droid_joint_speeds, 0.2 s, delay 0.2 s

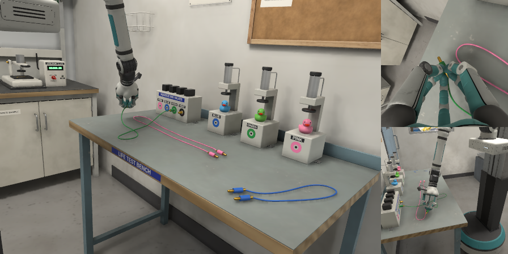R joints -11 69 93 119 25 25, 660 208 78, 40 45 -80, -51 -61 -60, 9, tips 0 -11 146, 11 -3 145, 9 10 146, -9 10 146, -10 -3 145. Torso joints 895. Base. Camera -247 -849 358, 78 57 -27, 60 -79 7

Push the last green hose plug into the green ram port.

[0.36, -0.14, 0.26, 0.32, 0.07, -0.36, 1.00, 0.000, 0.000, 0.000, 0.000, 0.000, 0.000, 0.000, 0.000, 0.000, 0.000, 0.000, 0.000, 0.000, 0.000, 0.000, 0.000, 0.000, 0.000, 0.00]
